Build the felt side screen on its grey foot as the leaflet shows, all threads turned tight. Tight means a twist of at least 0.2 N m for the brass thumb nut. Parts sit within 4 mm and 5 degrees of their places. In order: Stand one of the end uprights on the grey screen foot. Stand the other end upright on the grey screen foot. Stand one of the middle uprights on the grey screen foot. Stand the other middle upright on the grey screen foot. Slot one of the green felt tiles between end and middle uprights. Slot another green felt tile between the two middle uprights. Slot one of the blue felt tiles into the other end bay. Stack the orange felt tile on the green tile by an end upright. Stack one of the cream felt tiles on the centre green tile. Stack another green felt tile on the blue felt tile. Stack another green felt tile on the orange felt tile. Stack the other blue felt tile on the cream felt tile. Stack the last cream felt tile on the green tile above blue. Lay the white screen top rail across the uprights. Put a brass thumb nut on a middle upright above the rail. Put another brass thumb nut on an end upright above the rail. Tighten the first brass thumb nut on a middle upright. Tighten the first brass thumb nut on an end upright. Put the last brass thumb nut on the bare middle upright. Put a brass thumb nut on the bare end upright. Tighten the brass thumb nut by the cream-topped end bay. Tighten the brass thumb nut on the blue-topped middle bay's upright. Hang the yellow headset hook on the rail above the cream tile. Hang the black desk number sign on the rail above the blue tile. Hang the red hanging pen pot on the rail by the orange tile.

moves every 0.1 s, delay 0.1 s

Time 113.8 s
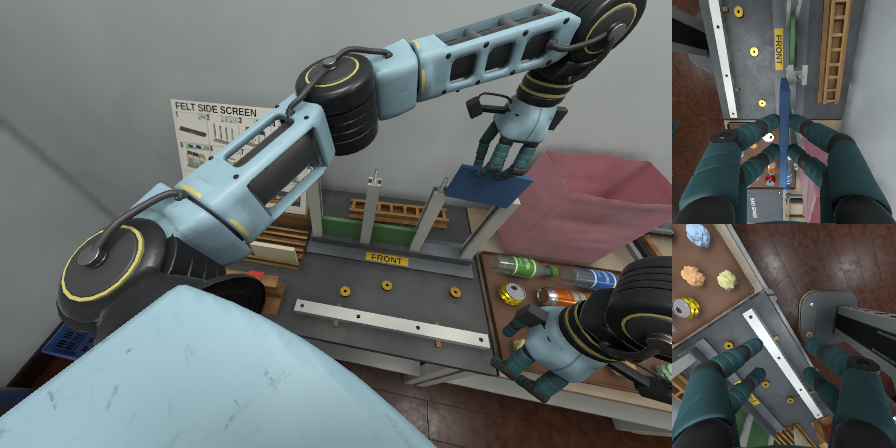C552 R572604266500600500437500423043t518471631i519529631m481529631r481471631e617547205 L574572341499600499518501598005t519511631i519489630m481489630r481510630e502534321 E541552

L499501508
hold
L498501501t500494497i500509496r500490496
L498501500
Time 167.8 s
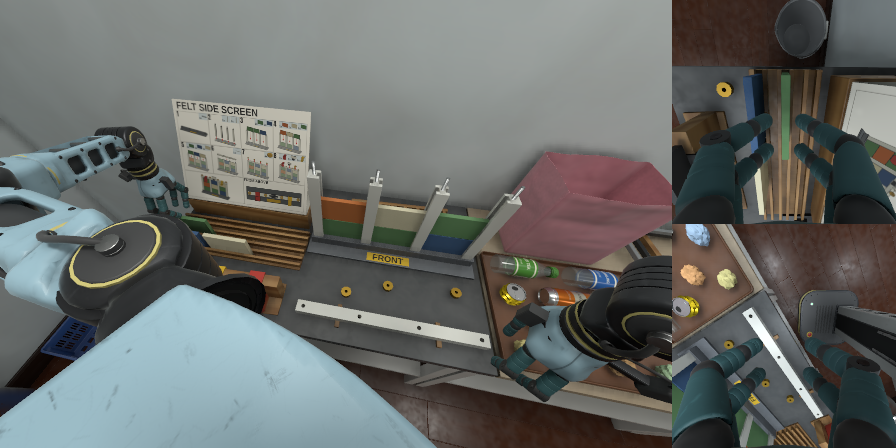C552 R573604266500600500437500423043t518471631i519529631m481529631r481471631e618547205 L380630363501600500517500599023t519519632i519480631m481481631r481520631e394551292 E541552

hold
hold
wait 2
L500499499
L500500499
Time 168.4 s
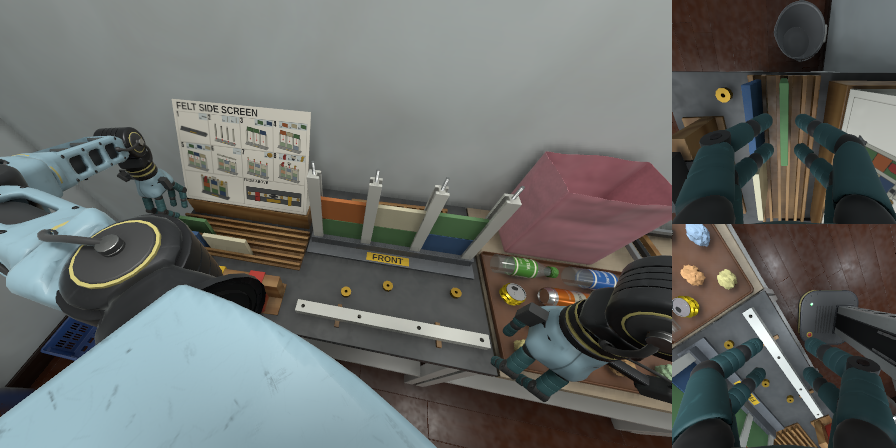C552 R573604266500600500437500423043t518471631i519529631m481529631r481471631e618547205 L379631364500600500517500599023t519519632i519480631m481481631r481520631e394551293 E541552

L500503499500499500500
L500508499
L500515499500499500500
L499520499500499500500t500498499i500501500r500499500
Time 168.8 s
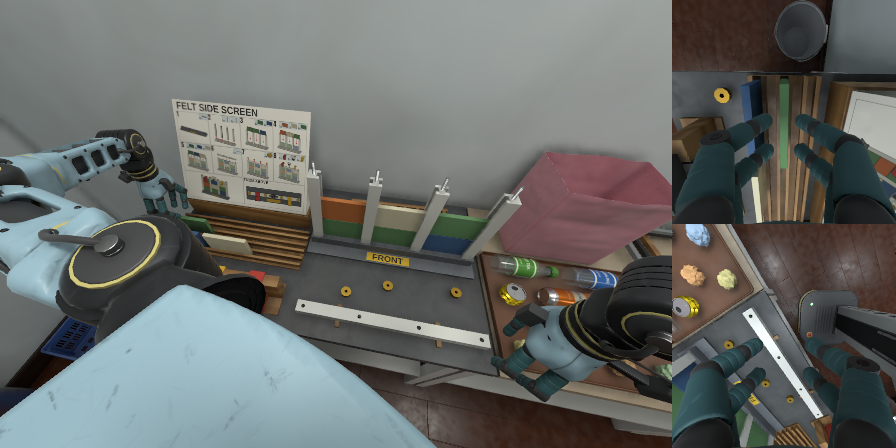C552 R573604266500600500437500423043t518471631i519529631m481529631r481471631e618547205 L379634364500600500516500599023t519519632i519480631m481481631r481520631e395552294 E541552

L499522499t500495498i500506498m500505498r500494498
L499521499t500494500i500505500m500504500r500495500
L500518499i500505500r500495500
L500514499t500497501i500503501m500502501r500497501
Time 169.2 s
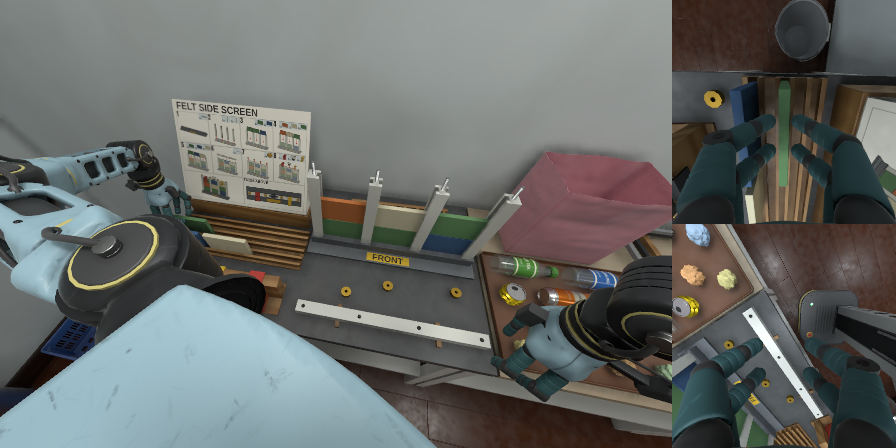C552 R573604266500600500437500423043t518471631i519529631m481529631r481471631e618547205 L379641364500600499516501599013t519514631i519485631m481484630r481515631e396553297 E541552

L500508499t500497500i500504501m500503501r500496501
Li500504500m500504500r500496500
Lt500499500i500501500m500502500r500499500
Lt500496498i500506497m500504498r500495497
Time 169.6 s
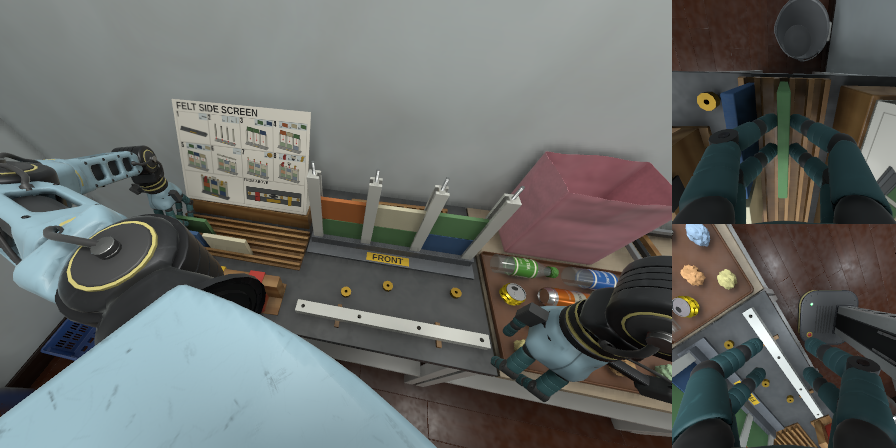C552 R573604266500600500437500423043t518471631i519529631m481529631r481471631e618547205 L378643364500600500516500599009t519512631i519487631m481487631r481512631e396553298 E541552

Lt500493497i500510495m500508496r500491496
Lt500491496i500513494m500511495r500487494
hold
Lr500490496
hold
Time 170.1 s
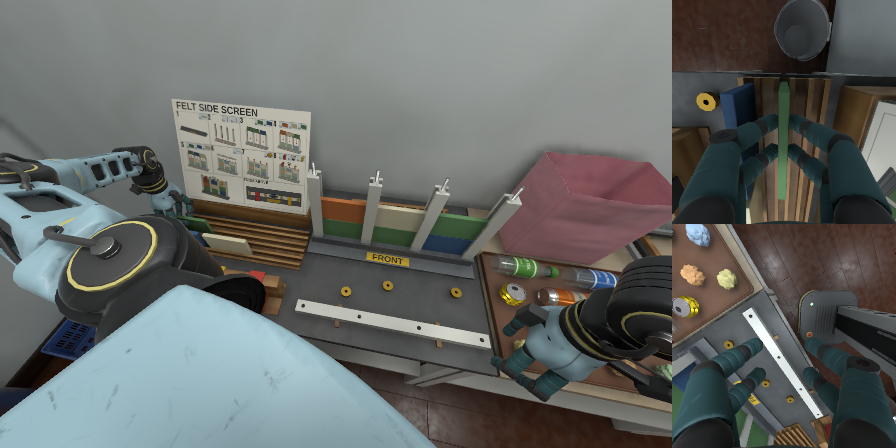C552 R573604266500600500437500423043t518471631i519529631m481529631r481471631e618547205 L378643364500600500516500599005t519510630i519489630m481488630r481510630e397553298 E541552

hold
hold
hold
L501499498
hold
hold
L501499498
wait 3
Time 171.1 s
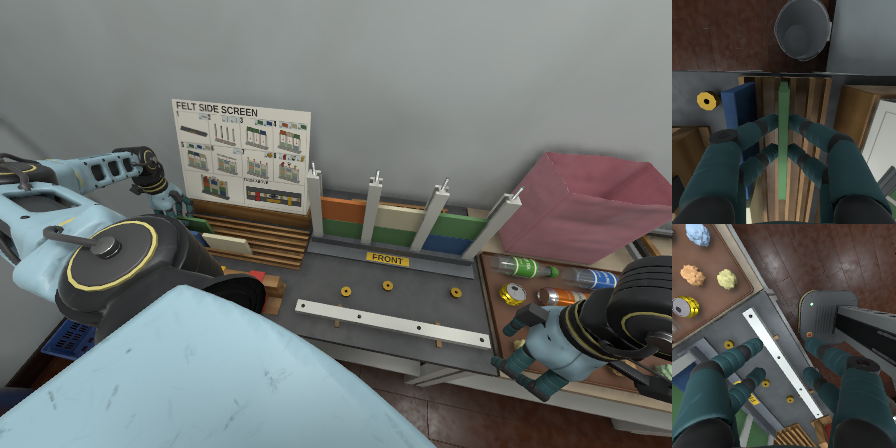C552 R573604266500600500437500423043t518471631i519529631m481529631r481471631e618547205 L379643364500600500516500599005t519510630i519489630m481488630r481510630e396553298 E541552

L500492499
L500484499
L501470499e495496488
L501457498e493494485
L501444498e493489481
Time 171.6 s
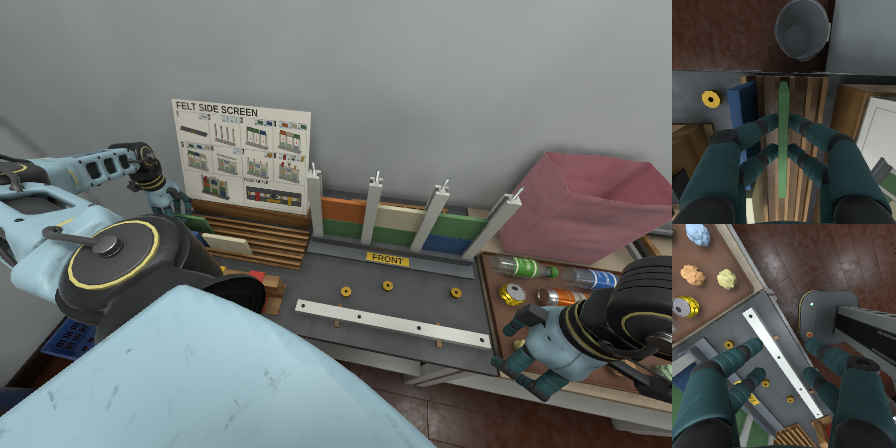C552 R573604266500600500437500423043t518471631i519529631m481529631r481471631e618547205 L379638364500600500516500599005t519510630i519489630m481488630r481510630e395552294 E541552

L504437497e493488482
L514437495e494487482
Re499498501 L526441492e495488482
Re499498501 L540450489e495489482
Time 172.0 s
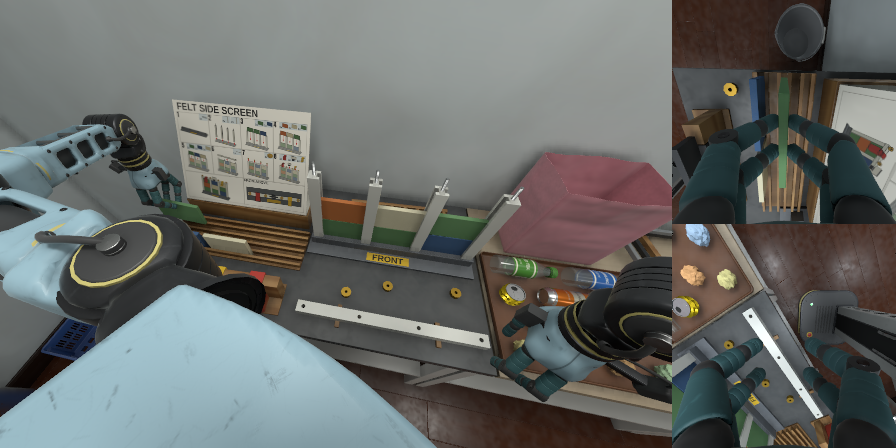C552 R573605266500600500437500423043t518471631i519529631m481529631r481471631e618547205 L382619363500600500516500599005t519510630i519489630m481488630r481510630e393549288 E541552

Re500504499 L550458486e496493483
L557464484
L559466483499501500500
L560467483
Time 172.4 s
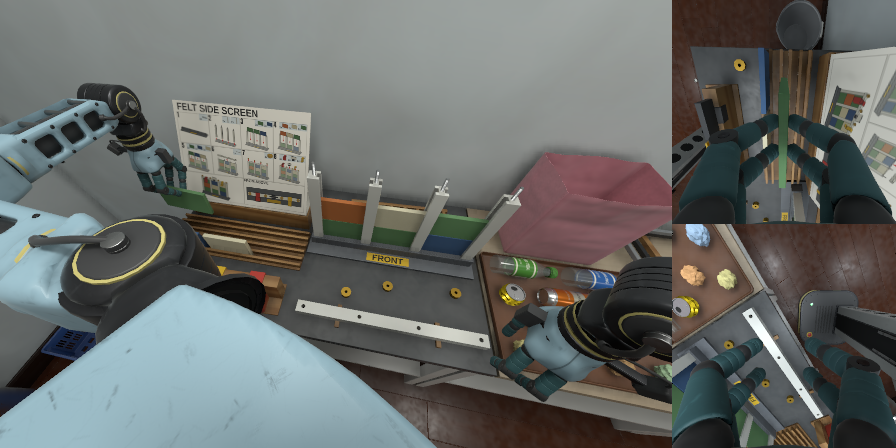C552 R573604266500600500437500423043t518471631i519529631m481529631r481471631e618548205 L398604360499600501516500599005t519510630i519489630m481488630r481510630e392545283 E541552

L560468483
L560468483e501499505
L560468483e502503511
L560468483
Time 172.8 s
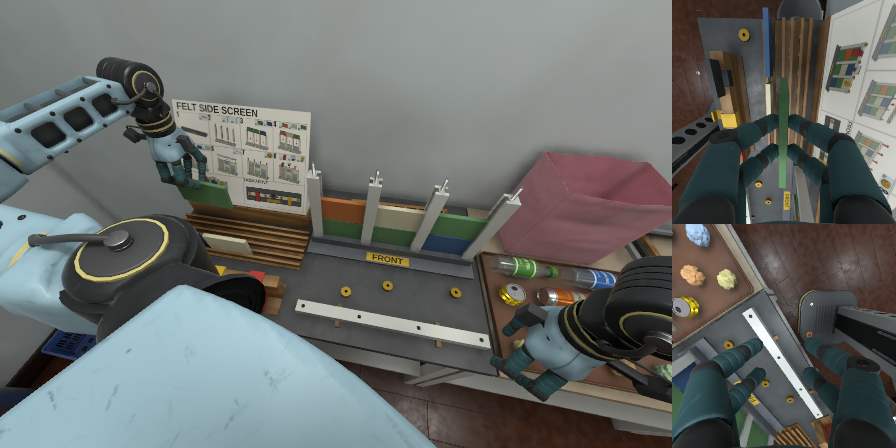C552 R573604266500600500437500423043t518471631i519529631m481529631r481471631e618548205 L417593355499600500516500599005t519510630i519489630m481488630r481510630e392544284 E541552

L560468484
L560468483499501499500
L561469483e510494530
L562471483e513495535
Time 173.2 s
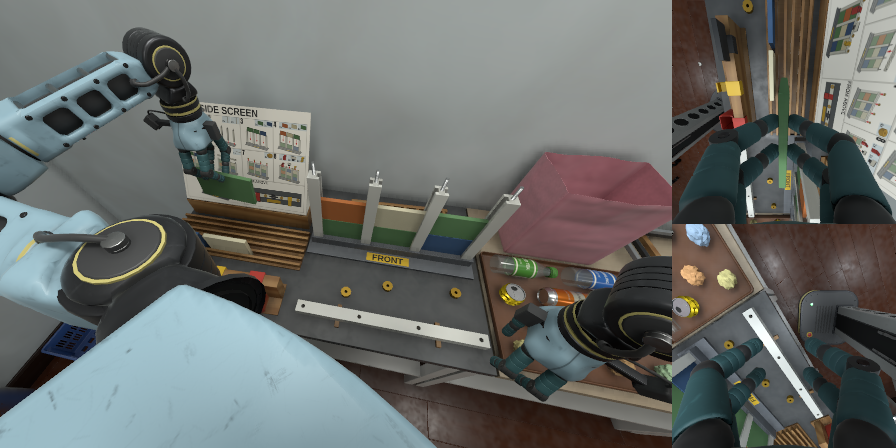C552 R573604266500600500437500423043t518471631i519529631m481529631r481471631e618548205 L437583351499600500517500599005t519510630i519489630m481488630r481510630e394544291 E541552

L563475484
L565480484
L567485485
L568490485
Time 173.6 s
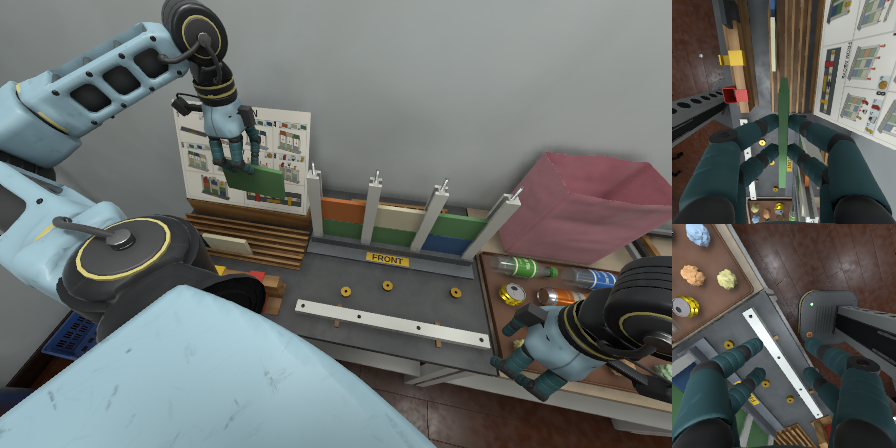C552 R572604266500600500437500423043t518471631i519529631m481529631r481471631e618548205 L457575346499600500517500599005t519510630i519489630m481488630r481510630e400543306 E541552

L568493485
L568495486
L566495487
L560496494
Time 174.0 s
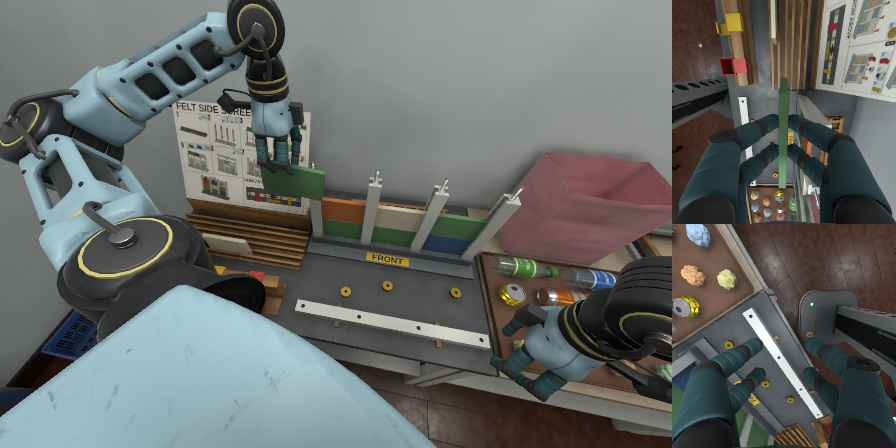C552 R572604266500600500437500423043t518471631i519529631m481529631r481471631e618548205 L479573343499600500517501599005t519510630i519489630m481488630r481510630e415547323 E541552

L550497502t500494498i500512495r500492497
L538498514
L529499523
L520499528
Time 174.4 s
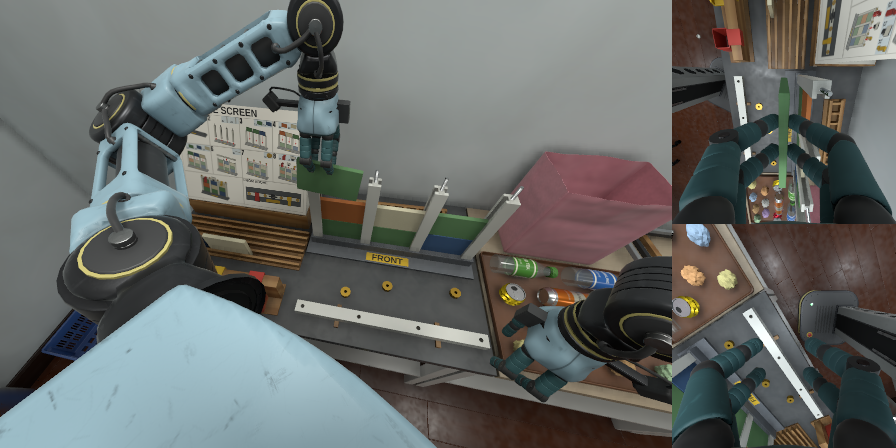C552 R572604266500600500437500423043t518471631i519529631m481529631r481471631e618548205 L495572345499600499517501599005t519510630i519489630m481488630r481510630e429549332 E541552

L514500528
L509500525
L505500520
L502501512
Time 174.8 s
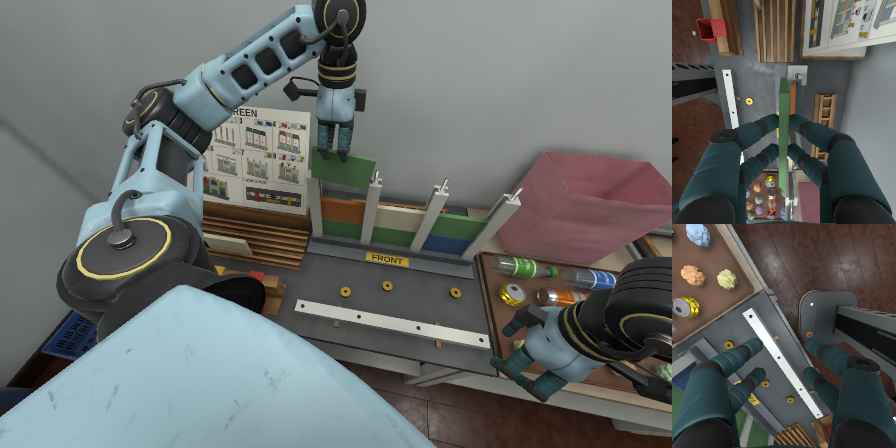C552 R572604266500600500437500423043t518471631i519529631m481529631r481471631e618548205 L500572354499600499517501599005t519510630i519489630m481488630r481510630e435550335 E541552

hold
L500501501
L500501500
L500501500501500500500
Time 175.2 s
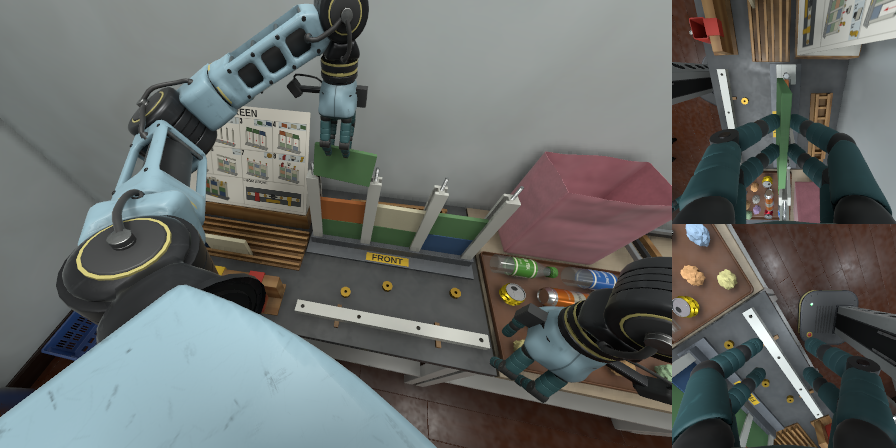C552 R572604266500600500437500423043t518471631i519529631m481529631r481471631e618548205 L501572356500600499517501598005t519511631i519490630m481489630r481510630e435550335 E541552

hold
hold
hold
L498499494
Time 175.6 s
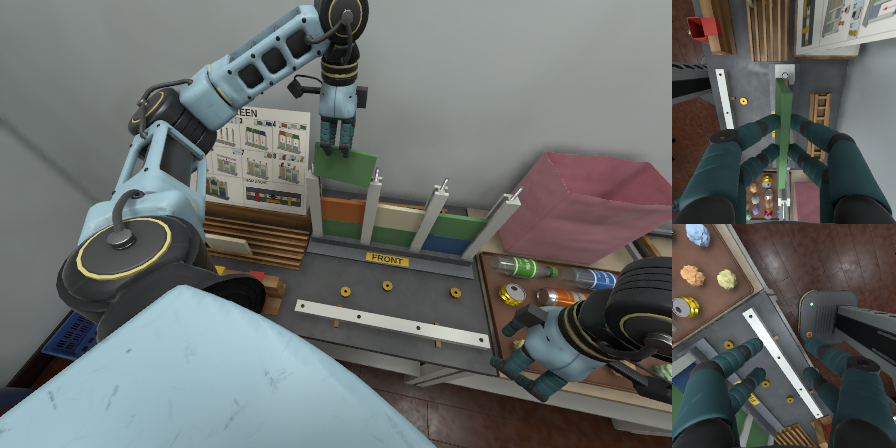C552 R572604266500600500437500423043t518471631i519529631m481529631r481471631e618548205 L501573357500600500517500598005t518511631i519490630m481489630r481510630e435550335 E541552

L497499489t500492496m500508497r500491496e494496499
L496497487500500497500e490494496
L496495487499500495500e487495494
L497493494499500493500e489496495
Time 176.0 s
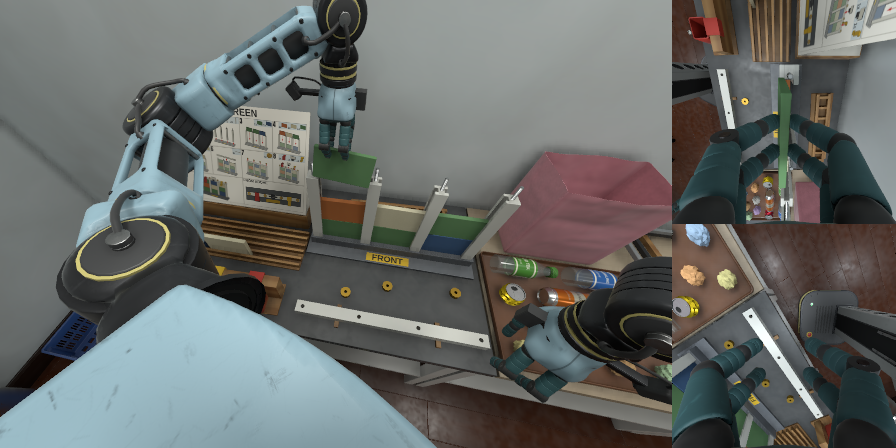C552 R572604266500600500437500423043t518471631i519529631m481529631r481471631e618548205 L500572354501600500517500598005t519511630i519490630m481489630r481510630e432549334 E541552

L498493503498500493500e492496496
L500495509e498497499
L501497512e502499501
L502499508e504501502
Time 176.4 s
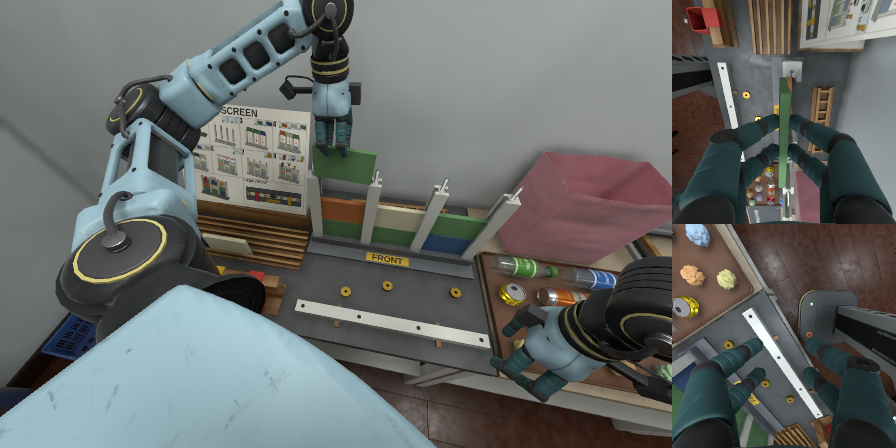C552 R572604266500600500437500423043t518471631i519529631m481529631r481471631e618548205 L500571355508600498517501598005t519511630i519490630m481489630r481510630e430548333 E541552

L501500504
hold
L500501499
hold
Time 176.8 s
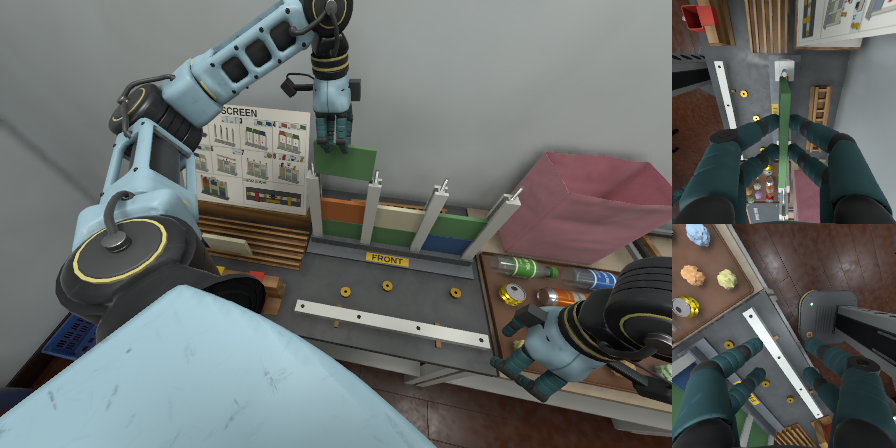C552 R572604266500600500437500423043t518471631i519529631m481529631r481471631e618548205 L500571357508600498518501598005t519511630i519490630m481489630r481510630e431548333 E541552

hold
hold
L500499498
hold
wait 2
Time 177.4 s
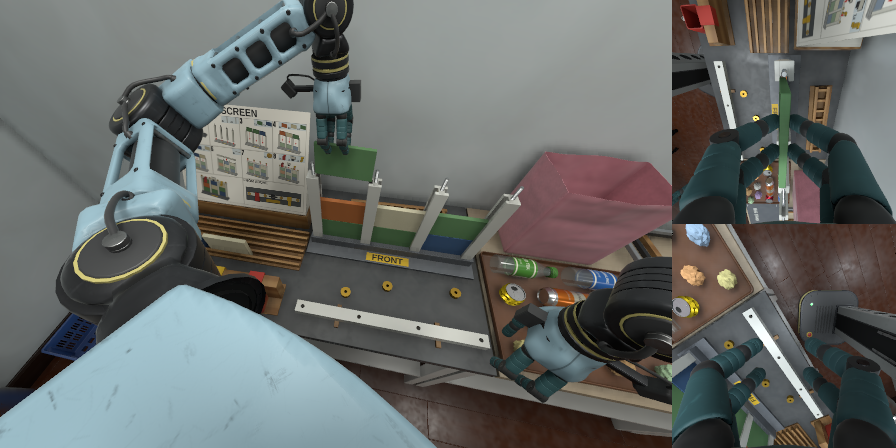C552 R572604266500600500437500423043t518471631i519529631m481529631r481471631e618548205 L500571357508600498517501598005t519511630i519490630m481489630r481510630e431548333 E541552

L499501499502499499500
L498503498504498499500
L498505498
L499507498
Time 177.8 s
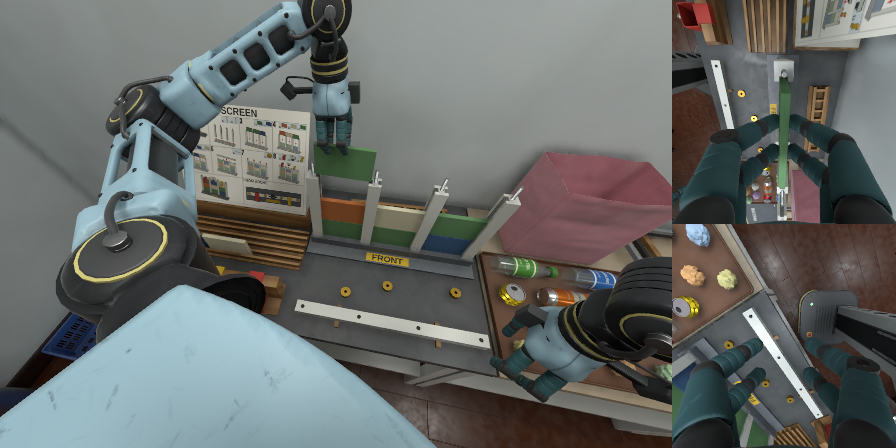C552 R572604266500600500437500423043t518471631i519529631m481529631r481471631e618548205 L500572357509600501516497599005t519511630i519490630m481489630r481510630e429548332 E541552

L500510499
L500512499
hold
hold
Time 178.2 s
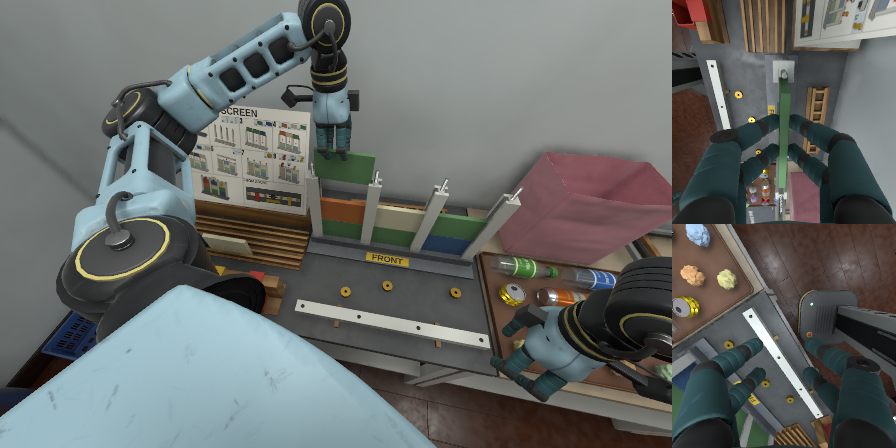C552 R572604266500600500437500423043t518471631i519529631m481529631r481471631e618548205 L500576357509600502516497599005t519511630i519490630m481489630r481510630e428549332 E541552

L499501498
hold
hold
hold
L500505499
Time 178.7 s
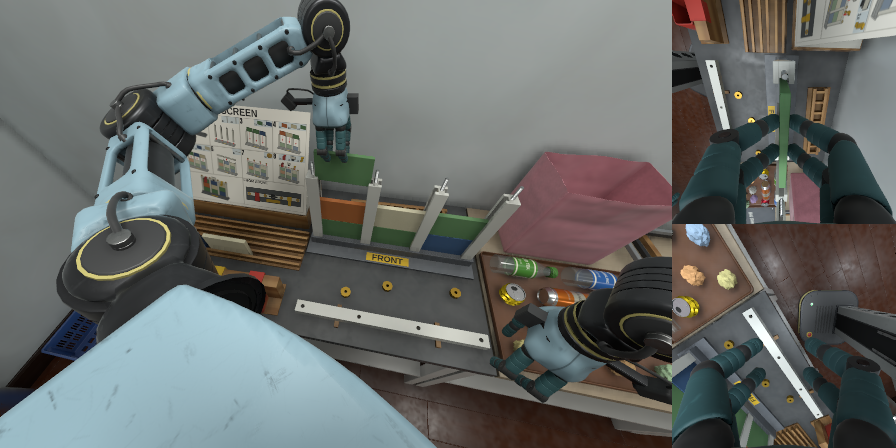C552 R572604266500600500437500423043t518471631i519529631m481529631r481471631e618548205 L500576357509600502516497599005t519510630i519490630m481489630r481510630e428549332 E541552

L500513499
L500525499
L500534499
L500536499
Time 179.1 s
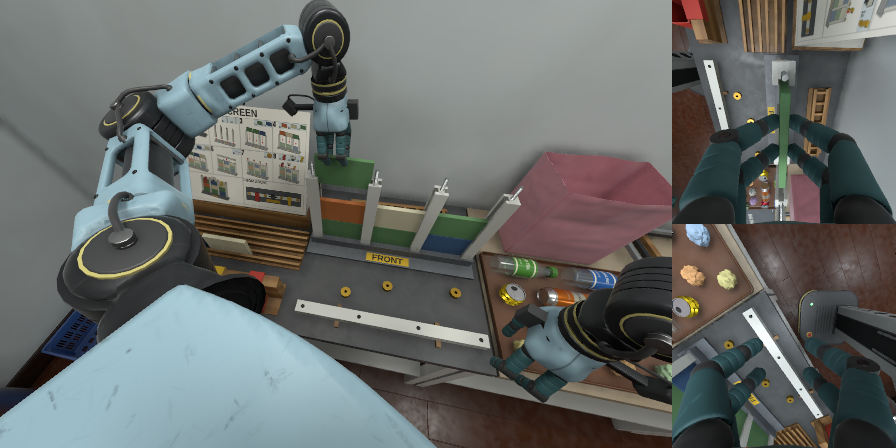C552 R572604266500600500437500423043t518471631i519529631m481529631r481471631e618548205 L500581357509600502516497599005t519510630i519490630m481489630r481510630e426551331 E541552

L499532498501499500500
L499524498
L499516498t500494498i500508497m500506498r500493497
L500508499t500498499i500503499m500502499r500498499
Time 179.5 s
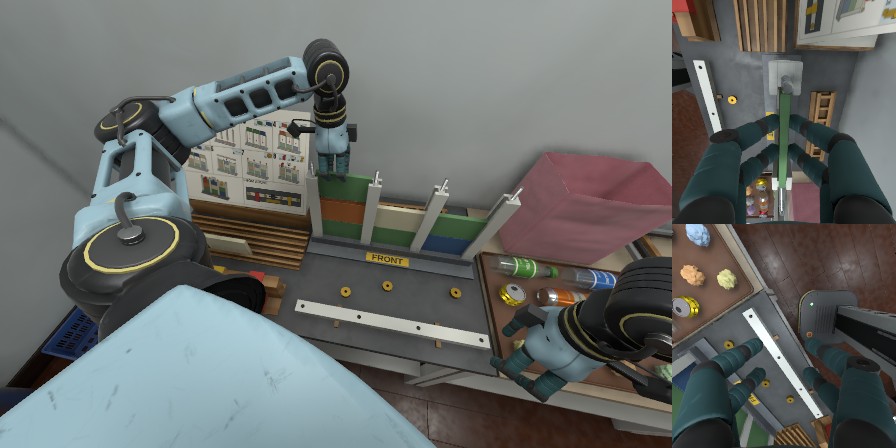C552 R572604266500600500437500423043t518471631i519529631m481529631r481471631e618548205 L500592357509600502515497599005t519510630i519490630m481489630r481510630e424552330 E541552

Lt500501500i500499500m500499500r500501500
Lt500503500i500497500m500497500r500503500
Lt500505500i500495500m500495500r500505500
Lt500509500i500492500m500491500r500509500
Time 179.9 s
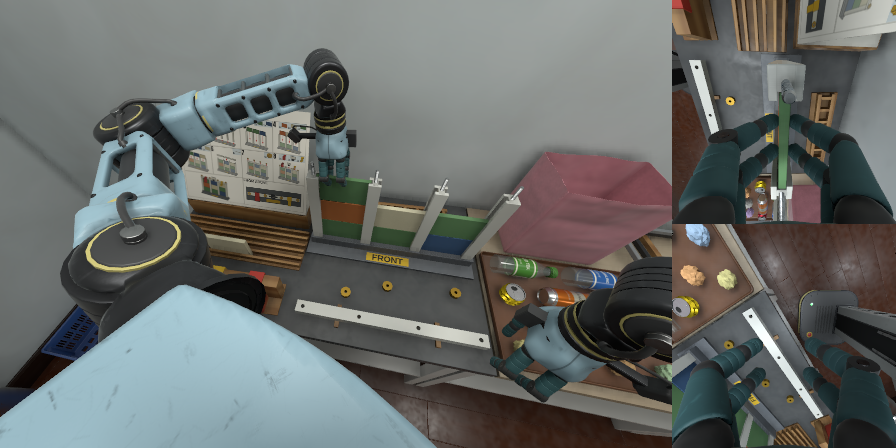C552 R572604266500600500437500423043t518471631i519529631m481529631r481471631e618548205 L500593357509600502515496599010t519513630i519487631m481486630r481512630e424552330 E541552

hold
Lm500496501
hold
Lm500500501
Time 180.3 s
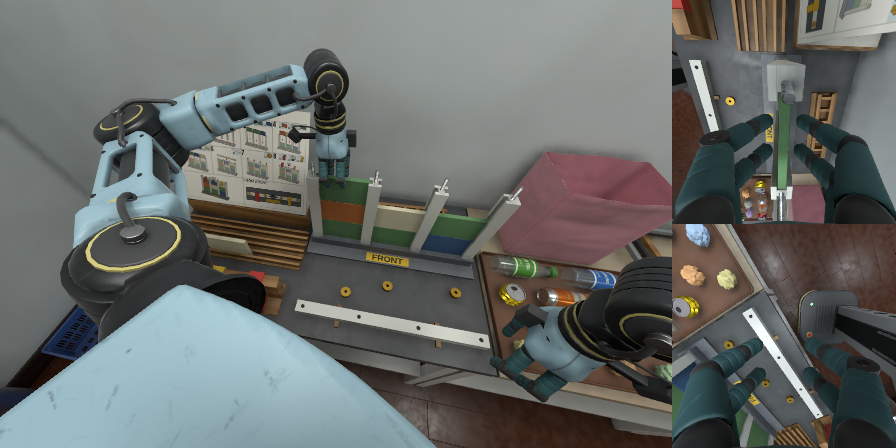C552 R572604266500600500437500423043t518471631i519529631m481529631r481471631e618548205 L500593357509600502515496599025t519521630i519480631m481479631r481521631e424552330 E541552

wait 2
L500492498
L499485496
L498477486500501501500t500498500i500505499m500506499r500495499
L496473472499501502500t500498501i500501501m500501500r500499501
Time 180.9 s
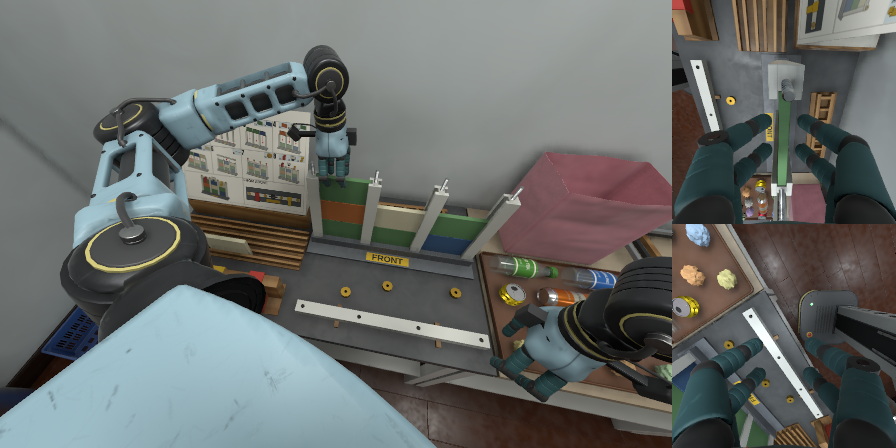C552 R572604266500600500437500423043t518471631i519529631m481529631r481471631e618548205 L500591356509600502515496599026t519521631i519479631m481479631r481521631e424552330 E541552

L493478455499501504500t500498499i500504499m500505498r500496499
L488486443499501505500t500501500i500499500m500499500r500501500
L474498446498501506500t500500501i500499500r500501500
L459508458498501505500t500500501
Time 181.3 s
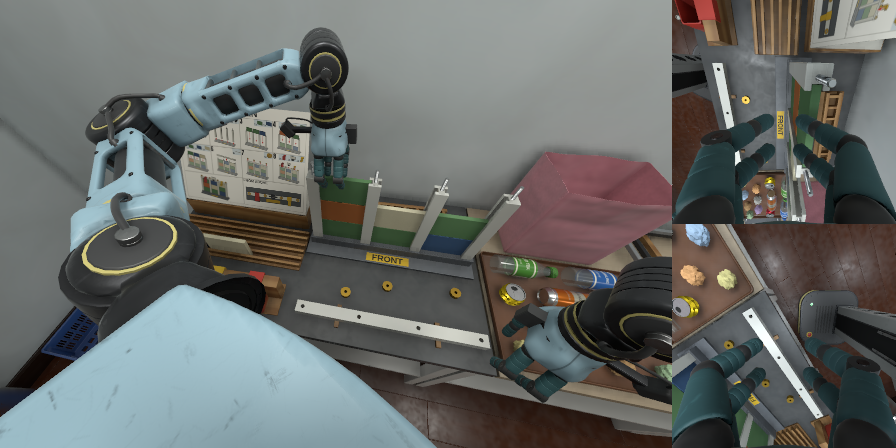C552 R572604266500600500437500423043t518471631i519529631m481529631r481471631e618548205 L497584342505600502516497599022t519520630i519482630m481482630r481518630e421550328 E541552

L445516478498500504500r500501501
L437521493
L433523503499500502500e450483442
L433523507
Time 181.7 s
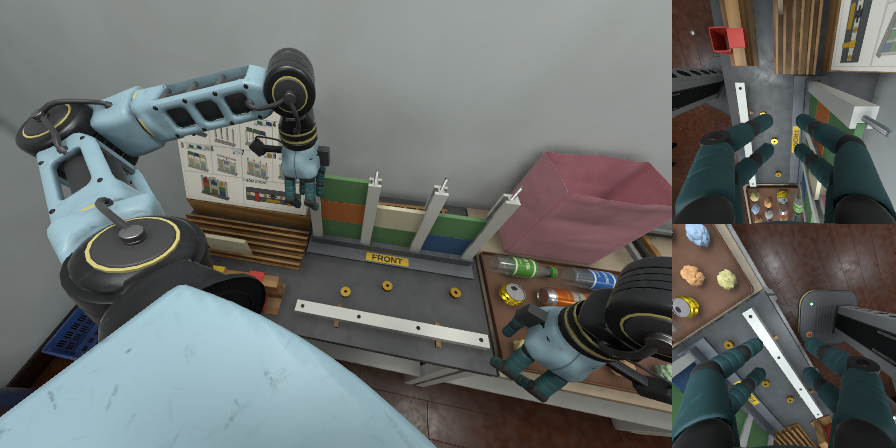C552 R572604266500600500437500423043t518471631i519529631m481529631r481471631e618548205 L480590335501600500517499599022t519520631i519481631m481481631r481520631e404545312 E541552

L434523508
L434524509
L434525510500500501500
L433526510
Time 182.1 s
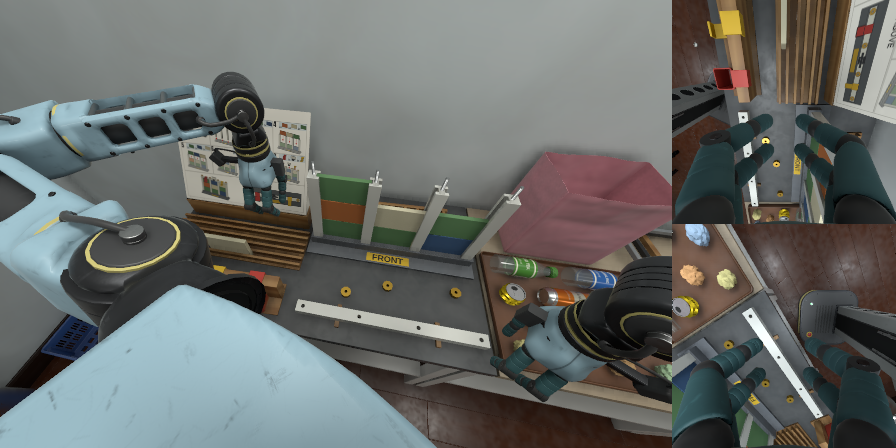C552 R572604266500600500437500423043t518471631i519529631m481529631r481471631e618548205 L458598338501600500517500599022t519520631i519481631m481481631r481520631e395539292 E541552

L433526510e490492459
L433526511e493495466
L434526511e496498475
L434526511e497498480
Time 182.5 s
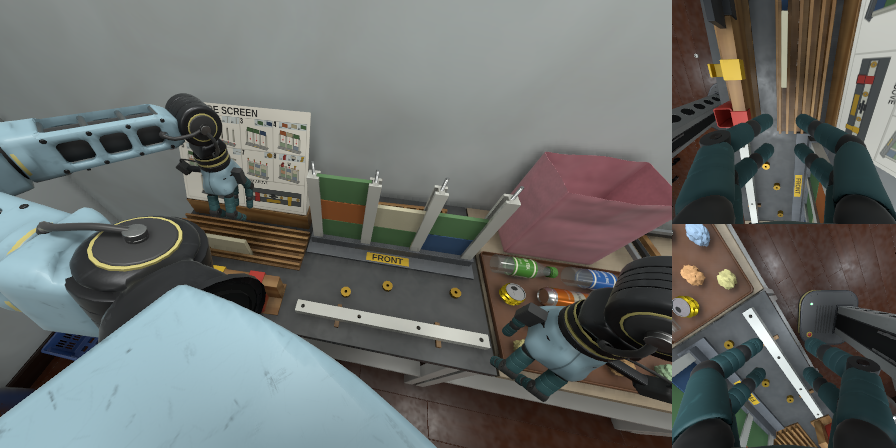C552 R573604266500600500437500423043t518471631i519529631m481529631r481471631e618548205 L436607342501600500517500599023t519520631i519481631m481481631r481520631e392537280 E541552

L434526511e498500486
L434526511e499502493
L435526511e499504498
L435526511e499507502
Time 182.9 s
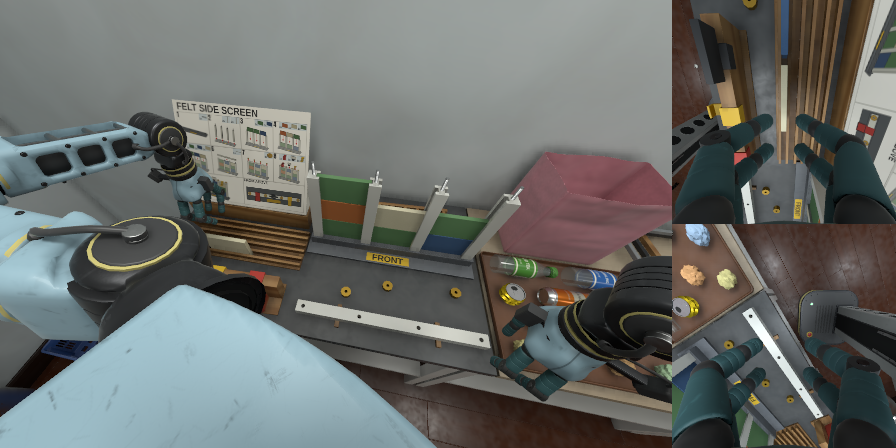C552 R573604266500600500437500423043t518471631i519529631m481529631r481471631e618548205 L414616346501600499517500599023t519520631i519481631m481481631r481520631e392537277 E541552

L435526511e499511506
L435526511
L438525511
L443522510
